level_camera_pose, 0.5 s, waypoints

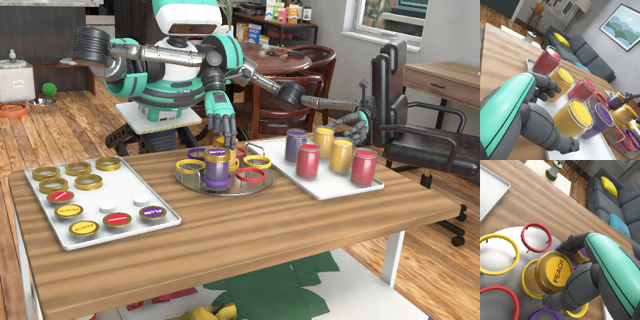R -15 474 1322, 2 100 -1, 30 -2 -95, 71, tips 15 5 124, 24 91 125, 5 90 125, -10 43 56, -22 42 51. L 343 489 1519, -89 24 -40, -41 0 91, 82, tips 15 2 124, 21 -96 126, 4 -96 126, -13 -96 122, -28 -95 107. Base. Camera 580, 2 37 93, 100 -6 0
R496619580502600499530498405071t500500500i500500500m500500500r500500500l500500500 L586622630411524460459500591082t500500500i500500500m500500500r500500500l500500500 B500500500

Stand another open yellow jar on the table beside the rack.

R496617580502600499530498405079t500495500i500502500m501504500r500497508l500498507 L584623629411524460459500591083l500498500
